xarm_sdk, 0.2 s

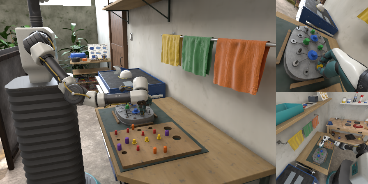R 520 -283 73, 3 6 -100, 43 90 7, 5, tips 15 35 124, 24 55 125, 6 55 125, -11 43 56, -22 42 51. Base. Camera 234 -1315 535, 24 92 -31, 97 -25 -2
arm.set_servo_cartesian([520.4, -282.8, 72.8, 176.0, 0.2, 154.1])
arm.set_gripper_position(43)
arm.move_thumb(14.8, 35.1, 124.0)
arm.move_index(23.7, 54.9, 125.5)
arm.move_middle(6.2, 55.1, 125.1)
arm.move_ring(-10.5, 42.9, 55.8)
arm.move_little(-22.1, 41.8, 51.2)
base.move(0.0, 0.0, 0.0)

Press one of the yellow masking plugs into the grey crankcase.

arm.set_servo_cartesian([521.3, -282.7, 78.2, 176.1, 0.0, 154.0])
arm.set_gripper_position(0)
arm.move_thumb(14.8, 40.1, 123.0)
arm.move_index(22.4, 50.2, 124.2)
arm.move_middle(6.2, 52.1, 124.1)
arm.move_ring(-10.5, 42.9, 56.8)
arm.move_little(-21.1, 40.8, 52.2)
base.move(0.1, 0.0, 0.0)
